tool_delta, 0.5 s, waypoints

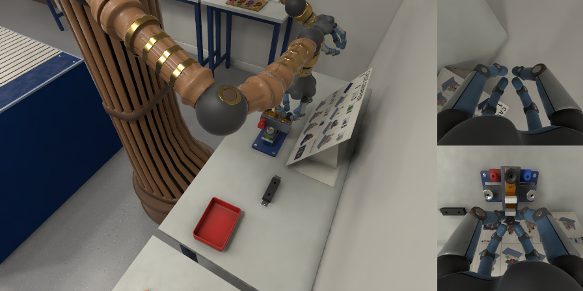R 274 673 710, 2 100 0, 96 -2 27, 29, tips 0 -24 178, 24 0 179, 0 25 179, -24 0 178. L 531 607 1054, 79 60 -8, 32 -29 90, 19, tips 0 19 179, 20 0 179, 0 -19 179, -19 0 179. Base. Camera 845, 0 78 63, 100 0 0

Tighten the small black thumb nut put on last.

R499502408500501467501t500500500i500499500m500500500r500500500 L500500501500500500501t500501500i500501500m500500500r500500500 B500500500
